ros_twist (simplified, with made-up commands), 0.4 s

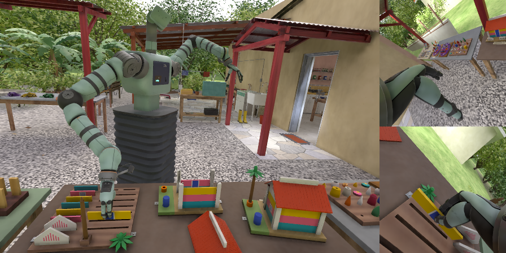R 218 -596 773, 0 0 -100, 49 -87 0, 2, tips 13 32 104, 18 46 105, 4 46 106. L 434 353 1231, 0 0 -100, -100 0 0, 81, tips 13 10 103, 18 -89 104, 3 -90 105. Base. Camera 679 -1042 1280, -35 90 -27, 92 38 6

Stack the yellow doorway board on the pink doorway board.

right_twist: {linear: {x: 0.088, y: 0.149, z: 0.126}, angular: {x: 0.00, y: 0.00, z: 0.00}}
right_gripper: {position: 0.000}
right_thumb: {thumb_x: 0.000, thumb_y: 0.000, thumb_z: 0.000}
right_index: {index_x: 0.000, index_y: 0.000, index_z: 0.000}
right_middle: {middle_x: 0.000, middle_y: 0.000, middle_z: 0.000}
left_twist: {linear: {x: -0.001, y: 0.000, z: 0.000}, angular: {x: 0.00, y: 0.00, z: 0.00}}
left_gripper: {position: 0.081}
left_thumb: {thumb_x: 0.000, thumb_y: 0.000, thumb_z: 0.000}
left_index: {index_x: 0.000, index_y: 0.000, index_z: 0.000}
left_middle: {middle_x: 0.000, middle_y: 0.000, middle_z: 0.000}
cmd_vel: {linear: {x: 0.000, y: 0.000}, angular: {z: 0.000}}
